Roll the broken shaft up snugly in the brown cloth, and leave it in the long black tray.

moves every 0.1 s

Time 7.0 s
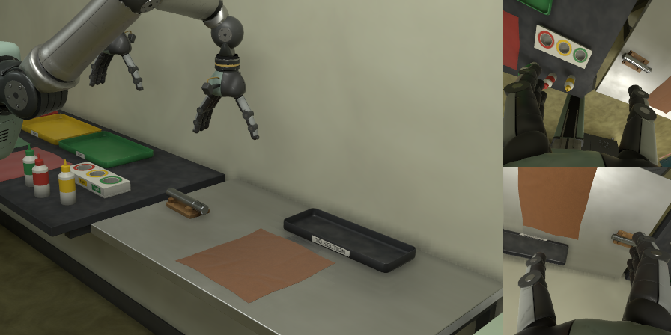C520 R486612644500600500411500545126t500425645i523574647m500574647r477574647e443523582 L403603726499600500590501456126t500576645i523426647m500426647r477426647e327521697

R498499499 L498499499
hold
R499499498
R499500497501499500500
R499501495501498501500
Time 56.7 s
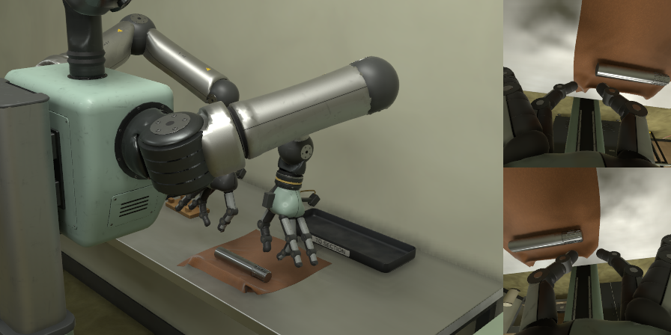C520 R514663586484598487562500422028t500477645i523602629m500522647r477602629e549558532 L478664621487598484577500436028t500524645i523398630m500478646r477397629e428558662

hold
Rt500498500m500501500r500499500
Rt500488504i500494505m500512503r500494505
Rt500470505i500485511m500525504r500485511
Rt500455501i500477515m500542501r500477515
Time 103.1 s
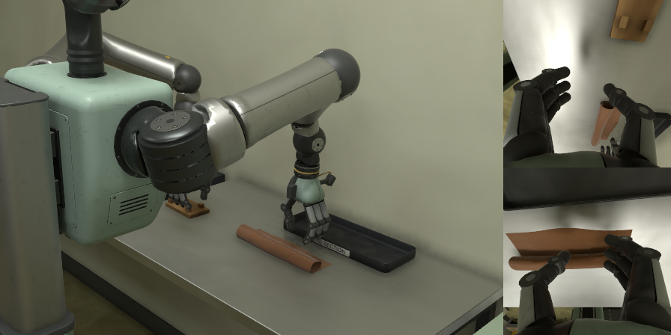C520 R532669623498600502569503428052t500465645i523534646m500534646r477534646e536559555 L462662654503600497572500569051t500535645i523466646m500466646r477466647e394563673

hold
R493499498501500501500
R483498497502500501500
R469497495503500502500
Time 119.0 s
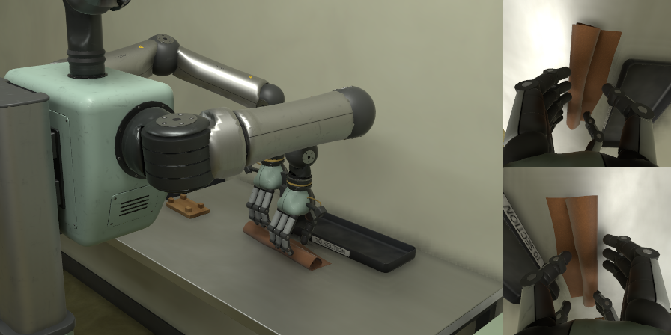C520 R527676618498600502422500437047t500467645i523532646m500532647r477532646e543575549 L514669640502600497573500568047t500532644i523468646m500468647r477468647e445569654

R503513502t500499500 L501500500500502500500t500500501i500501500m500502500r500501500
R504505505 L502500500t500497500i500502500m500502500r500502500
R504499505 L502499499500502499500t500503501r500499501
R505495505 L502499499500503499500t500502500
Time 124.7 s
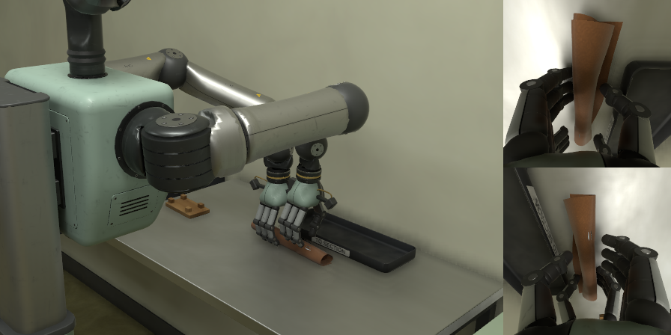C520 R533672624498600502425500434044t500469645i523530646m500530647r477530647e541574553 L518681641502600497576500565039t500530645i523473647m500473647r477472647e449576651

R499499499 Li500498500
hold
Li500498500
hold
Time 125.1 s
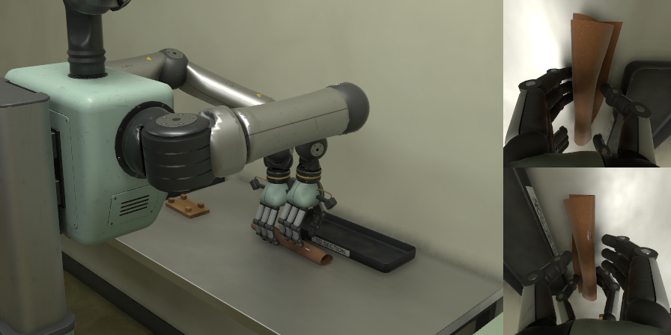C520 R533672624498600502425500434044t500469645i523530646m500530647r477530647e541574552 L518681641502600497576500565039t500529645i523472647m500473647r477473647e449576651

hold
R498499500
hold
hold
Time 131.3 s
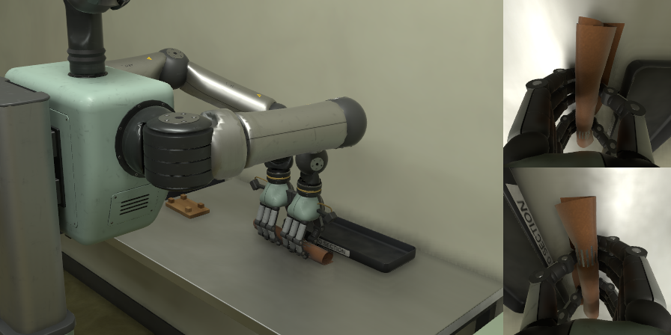C520 R534681624498600502425500434019t500480644i523517646m500517646r477520647e540581553 L518681641502600497576500565024t500522645i523480647m500480646r477480647e450576650

R499490499 L499490499
R499480499502500498500 L499480499502500498500
R499470499504499496500 L498469499504499496500
R501464499505499494500 L500464499505499494500
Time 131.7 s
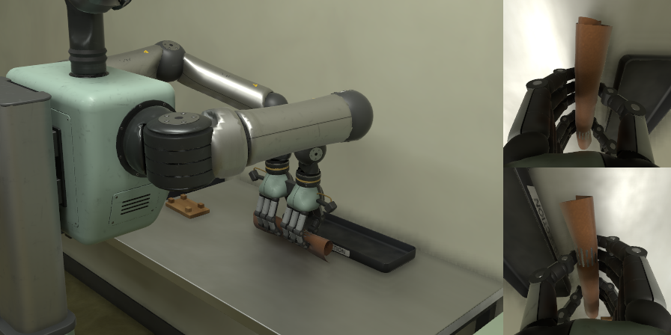C520 R534672624502600506425505434019t500480644i523517646m500517646r477520647e542577551 L518673641506600501576495565024t500521644i523480647m500480647r477479647e447572652

R508463500506499493500 L506462500507499492500t500481493
R518470503507499492500 L517470502507499491500i500511496
R532483505508499493500 L531484505506499491500t500481492
R541493506509499494500 L540493506506499491500
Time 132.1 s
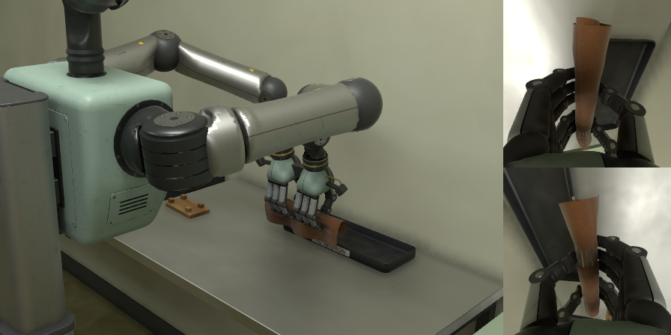C520 R544662626512598517428521434019t500480644i523517646m500518646r477520647e546570545 L528663643519598510573479565024t500521645i523480647m500479647r477479647e446566652

R545497507509499493500 L544497507506499491500t500481493
R544498506509498493500 L542497507506499491500
R542497506509498493500 L540497507506499491500r500511496e521508479
R536497505508499494500i500495499 L534497506505499491500t500481492e517507482
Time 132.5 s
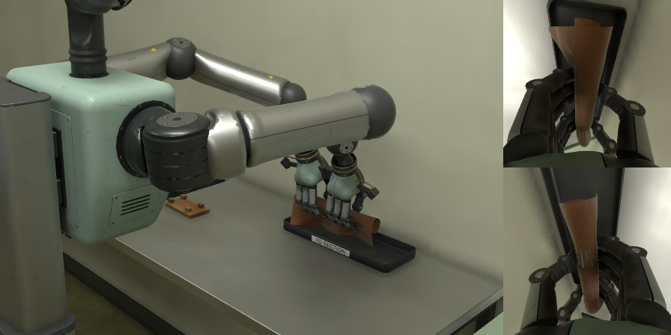C520 R564662630521593530433536435019t500480644i523517646m500518646r477521647e549571537 L548663646531593518569465564024t500521645i523480647m500479647r477479647e455569644

R526498504506499496500r500490497 L525497505504500493500
R516498502504499498500 L514498503502500495500t500482493
L505498502501500497500i500510497
R499497500t500512496 L499497501
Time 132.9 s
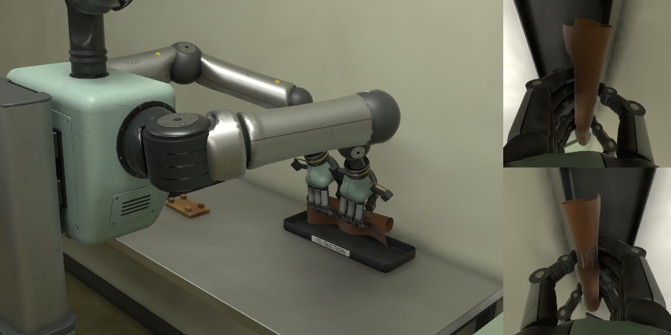C520 R570662631523591534434540436019t500481644i523516646m500518646r477521647e551573535 L554663647536591521567460563024t500520645i523480647m500479647r477478647e458570640

Rr500490497 L496495500
Rt500511496
Rm500494498
R499498499r500491497 L498497500
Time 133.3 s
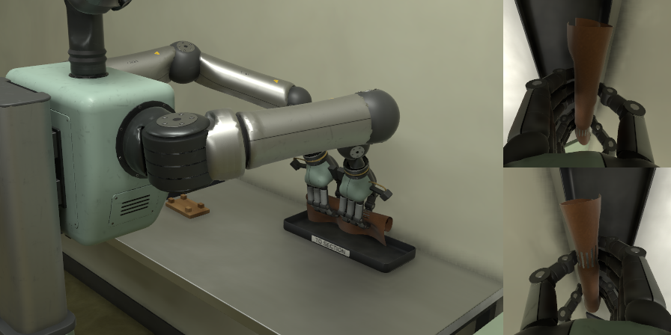C520 R570662631523591534434540436019t500481644i523516646m500518646r477521647e551573535 L554663647536591521567459562024t500520645i523480647m500479647r477478647e458570641

hold
Rt500510497i500496499
hold
hold
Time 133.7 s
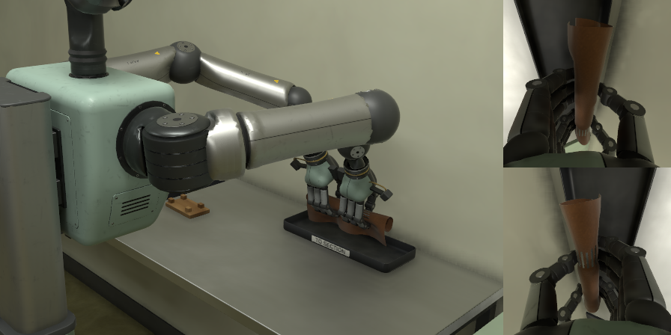C520 R570662631523591534434540436019t500481644i523516646m500518646r477521647e551573535 L554663647536591521567459562024t500520645i523480647m500479647r477478647e458570641

hold
Ri500497499r500491498
Rt500509497
hold
Rt500508497m500495499r500492498 L498497500
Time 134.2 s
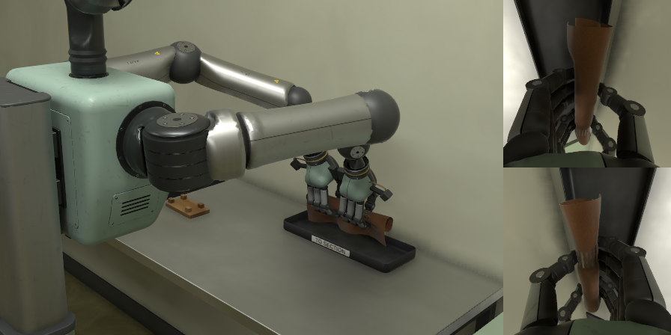C520 R570662631523591534434540436019t500481644i523516646m500518646r477521647e551573535 L554663647536591521567459562024t500520645i523480647m500479647r477478647e458570641

R501501502 L500500502
R505506505 L504504505
R508512508 L507510509
R510516509i500497499 L509515511499500501500
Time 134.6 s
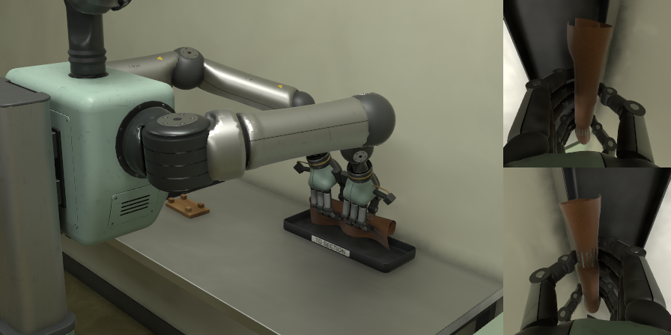C520 R572665633523591534434540436019t500481644i523516646m500518647r477521648e550575537 L556666650536591521567459562024t500520645i523480647m500479647r477478647e460573639

R505517505498501503500t500507498 L504516506497500502500
R498516498496501505500 L497515499495500504500
R493514494494500506500 L492514495494500506500
R493512494494500506500 L491512494494500506500
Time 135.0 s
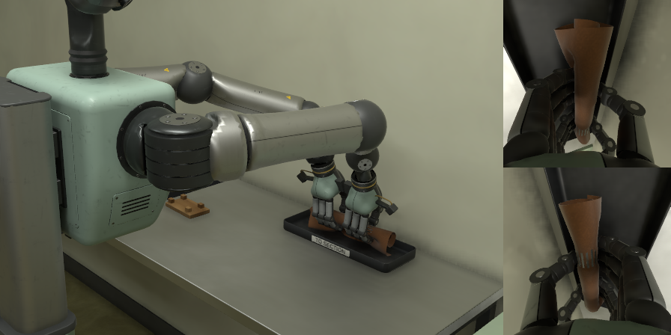C520 R573673634517594529432532435019t500481645i523516646m500517647r477521648e547579543 L557674650530594515569468565024t500520645i523480647m500479647r477478647e464580633

R493510494494500506500i500498499 L491510494494500506500
R493509493494500506500t500507498 L491508494494500506500
R493505493496500504500m500496499r500493498 L491503493496500504500
R492502493497500503500 L491500493497500502500
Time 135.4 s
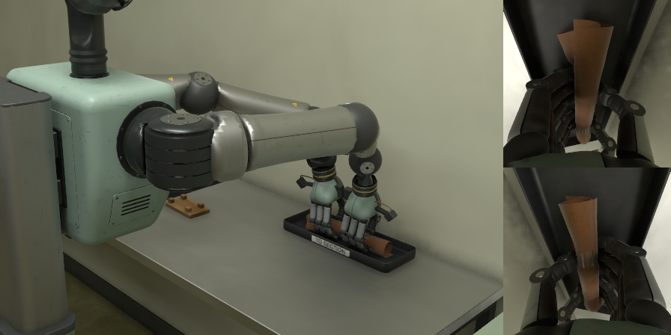C520 R570678631508597521429521432019t500481645i523517646m500518647r477521648e544582548 L554679647521597507572479567024t500520645i523480647m500479647r477478647e468585626

R493499495 L492498495498500501500
hold
Rt500506498
hold
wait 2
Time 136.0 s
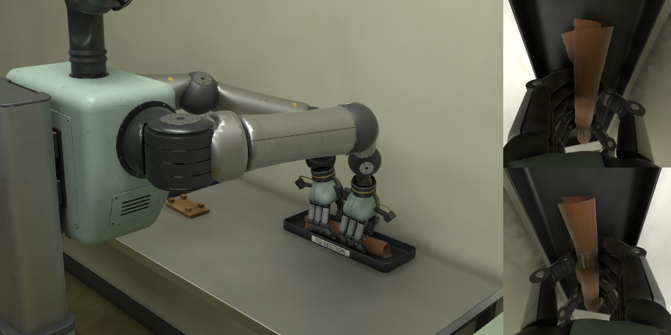C520 R569678630507598520429519432019t500481645i523517646m500518647r477521648e544582548 L553679647520598506572481567024t500520645i523480647m500479647r477478647e467585626

L496496499
L495495499
L495496499
L495496499
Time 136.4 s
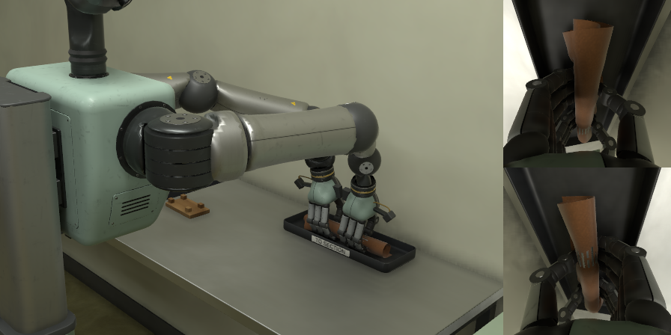C520 R569678631507598520429519432019t500481645i523517646m500518647r477521648e544582548 L553679647521598506572481567024t500520645i523480647m500479647r477478647e467584627

hold
hold
hold
R500497499 L498497500r500511497
R501498500t500503499i500501500m500499499r500496498 L499498501t500488496i500506498m500507498r500508498
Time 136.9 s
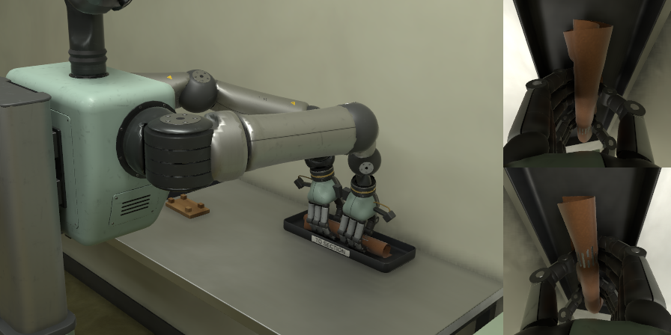C520 R569678631507598520429519432020t500480645i523517646m500518647r477521648e544582548 L553679647521598506572481567024t500520645i523481647m500479647r477478647e467584627

R501498501t500495500i500507500m500506500r500502499 L499498502t500500499i500498499m500499499r500500499
R501498502t500490500i500511500m500510500r500507499 L499497502t500509500i500492500m500493500r500494500
R501497501t500489500i500511500m500510500r500507499 L499496502t500510500i500491500m500492500r500493499
R500498501m500507500r500506500 L499496501t500509500i500493500m500493500r500494500
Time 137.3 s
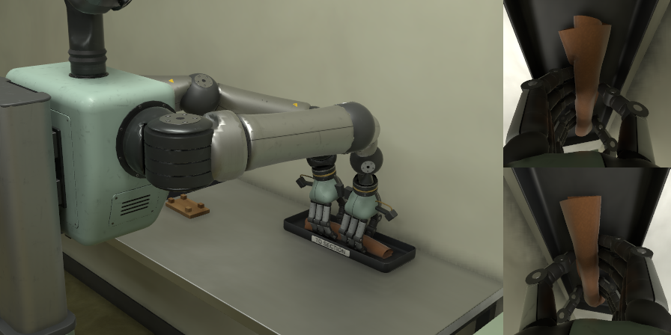C520 R571678632507598520429519432035t500473645i523526646m500526647r477526647e543582549 L554678648521598506572481567036t500527645i523474647m500473647r477474647e468586624

R500499502t500496500r500503500 L498499501t500505500i500497500m500497500r500497500
R500499502m500501500 L498500501t500502500
R500499501 Lm500501500
Li500501500
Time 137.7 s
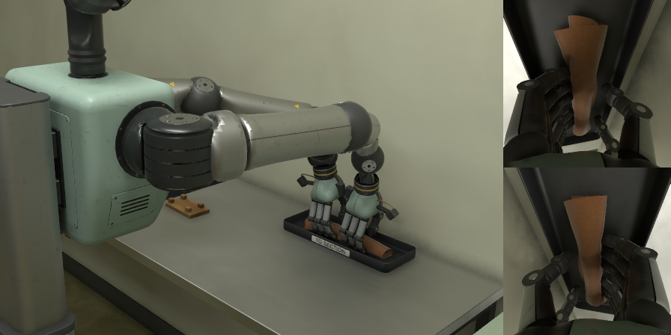C520 R571678632507598520429519432042t500469645i523529646m500529647r477529647e542582551 L555678649521598506572481567043t500531645i523470647m500470647r477471647e469587622

L497498499t500499500
Ri500500501
Li500502500
R499498499
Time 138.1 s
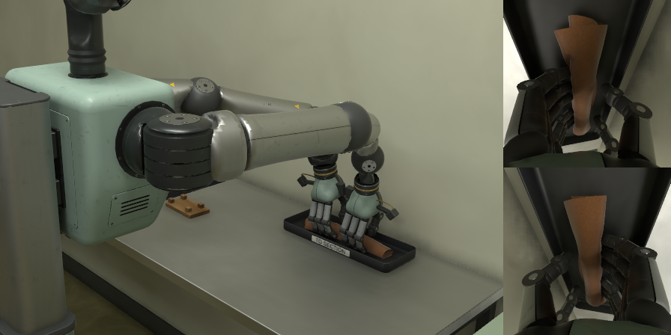C520 R571678632507598520429519432042t500469645i523529647m500529647r477529647e542582551 L555678649521598506572481567043t500531645i523470647m500470647r477471647e469587621

R500497500501500498500 L497498500502500499500
R501495502503500497500 L498495502503500497500
R501492503505500495500 L499492504505500495500i500502499
R502491503505500494500e506495492 L501491504505500494500
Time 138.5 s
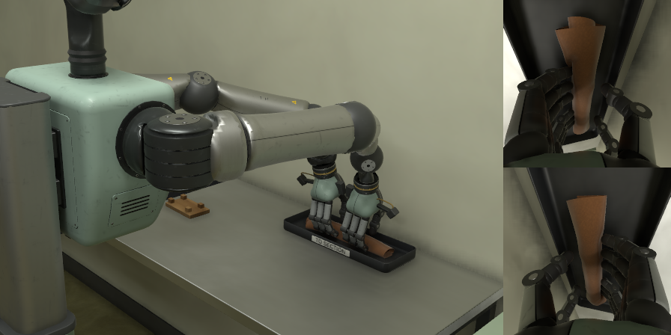C520 R572676633510597523430523433042t500469645i523529647m500529647r477530647e544581548 L556677649523597509571477566042t500530645i523470647m500471647r477471647e467584628

R503491504506500494500e506494492 L502490504505500494500
R504490504506500494500 L503491504506500494500
R504491504505500494500 L504492504506500494500
R504492505505500494500 L504492505505500494500i500499501
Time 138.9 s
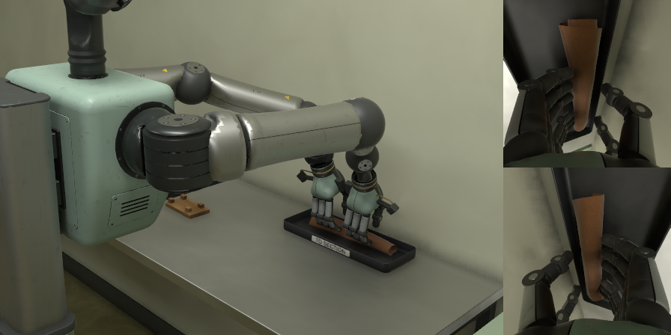C520 R574673635519593531433535435042t500469645i523529647m500529647r477530647e547579543 L558674651532593517568465564042t500530645i523472646m500471647r477471647e463581634

R505493505506500494500 L504492505505500494500
R505493505506500495500 L504493505505500494500
R505493505505500495500 L505494505505500494500
R504494505505500495500 L504494506505500495500
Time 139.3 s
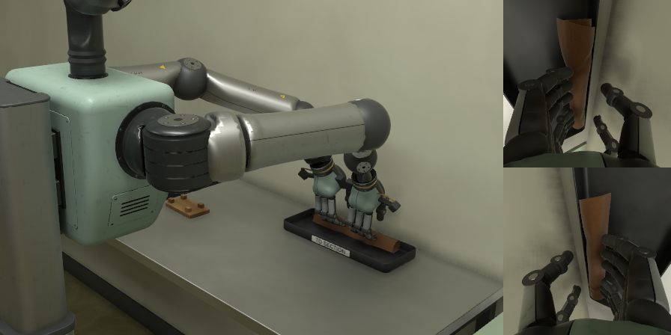C520 R577670638526589538436546438042t500469645i523529647m500529647r477530647e549578540 L560671654540588524565454561042t500530645i523471647m500471647r477471647e461579637

R504495505504500495500 L504495506504500495500
R504496505504501496500 L504496505504500496500
R503497504504500496500 L503497504503500497500
R503498503503500497500 L502497503503500497500
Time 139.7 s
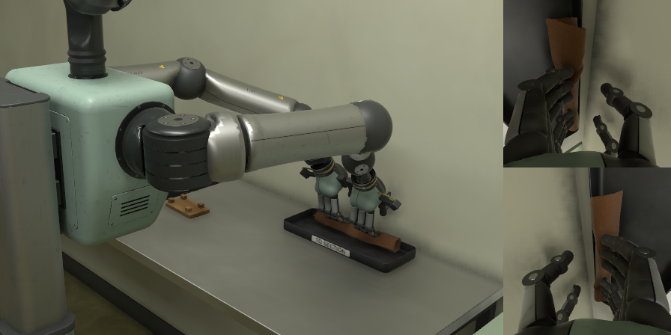C520 R580668640532584543439553442042t500469645i523529647m500529647r477530647e549579539 L563669657545584530562447558042t500530645i523471647m500471647r477471647e461579638

hold
hold
Ri500499499
hold
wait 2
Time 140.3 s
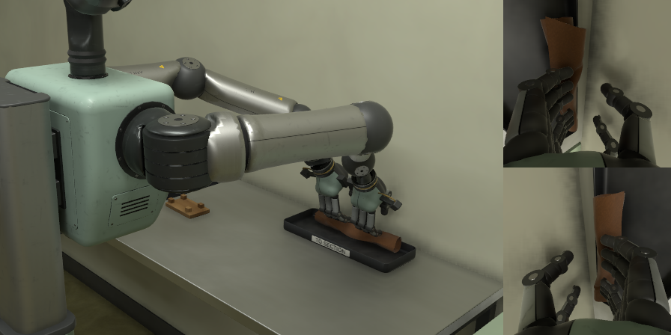C520 R581668641534583545440556443042t500469645i523529646m500529647r477530647e549579538 L564669657547583531561444557042t500530645i523471647m500471647r477471647e460579638

L499499500
L500500501
hold
hold
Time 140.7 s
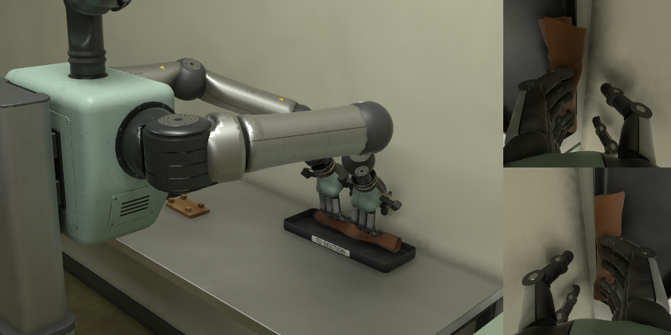C520 R581668641534583545440556443042t500469645i523529646m500529647r477530647e549579538 L564669658547583531561444557042t500530645i523471647m500471647r477471647e461580638

hold
R498492500 L498492499
R497484498 L497484498i500500499
R491476493499500501500 L491476493499500500500
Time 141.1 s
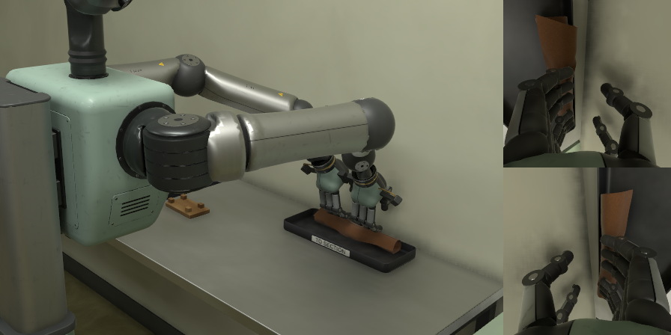C520 R580665641534583545440556443042t500469645i523528646m500529647r477530647e550577538 L564666657547583531561444556042t500530645i523471647m500471647r477471647e460577638

R484473485498500502500 L483473486497500502500
R479472475496500504500 L471472481496500504500
R475474465494500506500 L462474478495500506500i500500501
R475475463494500506500 L459476478494500506500
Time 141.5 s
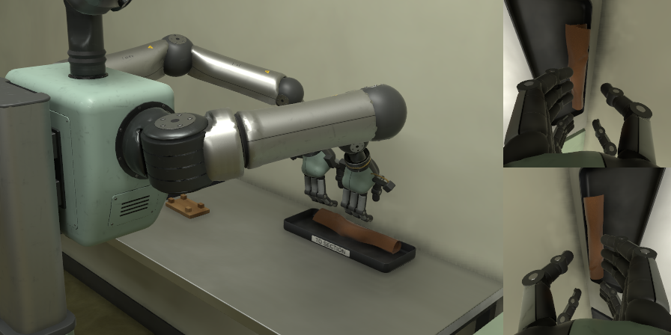C520 R571653628528587540436548440042t500469645i523528646m500529647r477530647e552569529 L551654649542587526564451560042t500530645i523471647m500471647r477471647e453567645

R477477464494500505500e504482478 L461478480494500506500
R484482470496500505500e503486481 L468483487495500505500
R492489479497500504500 L478489494497500503500
R497495488 L487495498498500502500
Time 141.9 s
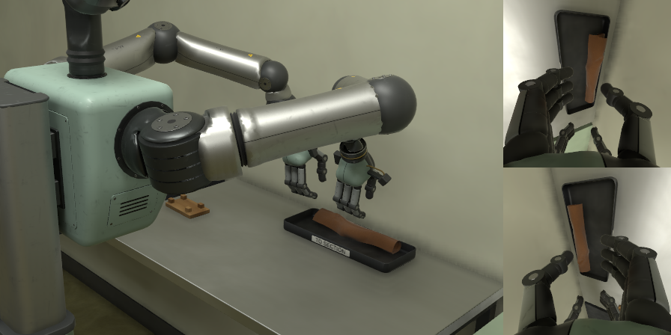C520 R566646617523591535434541437042t500469645i523528646m500529647r477530647e554563520 L539647644537590521566458562042t500530645i523471647m500471647r477471647e446561651

hold
hold
hold
hold
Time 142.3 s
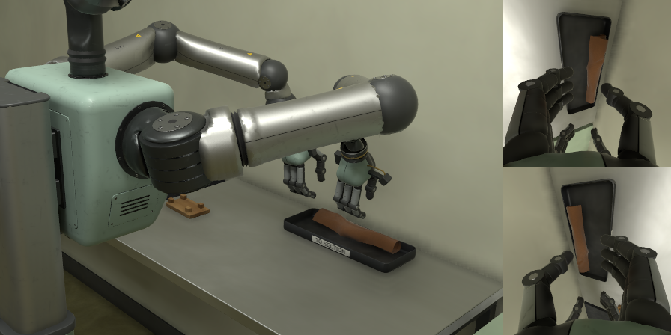C520 R566647616523591535434541437042t500469645i523528646m500529647r477530647e554563519 L539647644536591521567459562042t500530645i523471647m500471647r477471647e445560652

hold
hold
hold
hold
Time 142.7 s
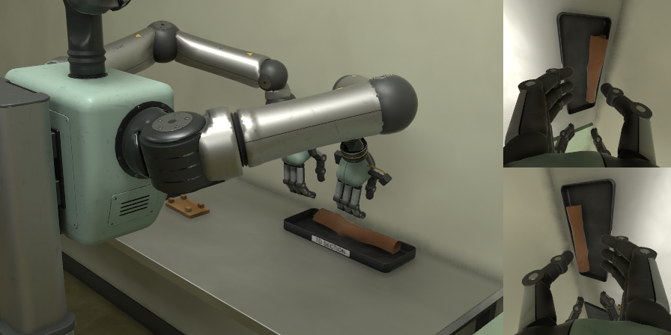C520 R566646616523591535434541437042t500469645i523528646m500529647r477530647e554563519 L539647644536591521567459562042t500530645i523471647m500471647r477471647e445560652

hold
hold
hold
hold
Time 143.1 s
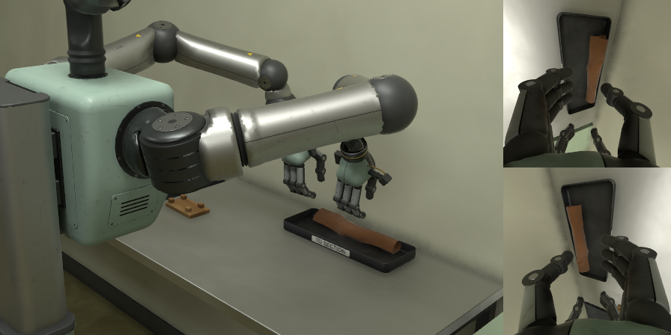C520 R566646616523591535434541437042t500469645i523528646m500529647r477530647e554563519 L539647644536591521567459562042t500530645i523471647m500471647r477471647e445560652

done
